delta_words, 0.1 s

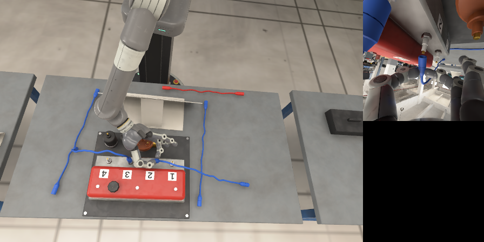R -2 899 242, 65 54 -53, 54 16 83, 10, tips 0 -21 159, 30 94 177, 0 12 161, -30 94 177. Base. Camera 1055, 10 90 42, 99 -11 0

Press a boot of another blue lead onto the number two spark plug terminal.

R left 4 down 5 away 2 tipaway 0 close 10t500511493i500499500m500485492r500499500 B500500500
